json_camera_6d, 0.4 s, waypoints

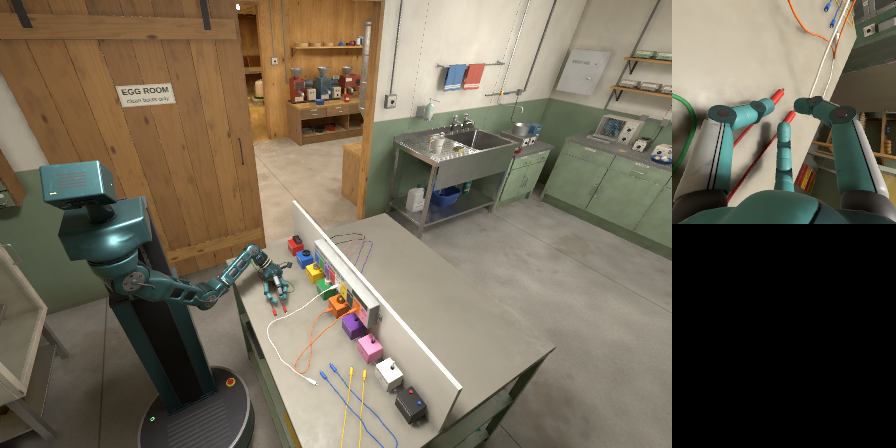R -246 326 1359, 37 89 -27, -61 2 -79, 28, tips 0 -22 152, 19 11 153, -19 11 152. Base. Camera 1943, 3 -83 -56
{"arm": {"position": [-0.246, 0.326, 1.359], "rotation": [0.699, -0.457, -0.550, -0.612, 0.016, -0.791], "gripper": 0.028, "thumb": [0.000, -0.022, 0.152], "index": [0.019, 0.011, 0.153], "middle": [-0.019, 0.011, 0.152]}, "base": [0.000, 0.000, 0.000]}

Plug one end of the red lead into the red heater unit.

{"arm": {"position": [-0.228, 0.355, 1.347], "rotation": [0.699, -0.458, -0.549, -0.611, 0.016, -0.792], "gripper": 0.028, "thumb": [0.000, -0.022, 0.153], "index": [0.020, 0.011, 0.153], "middle": [-0.019, 0.010, 0.152]}, "base": [0.000, 0.000, 0.001]}
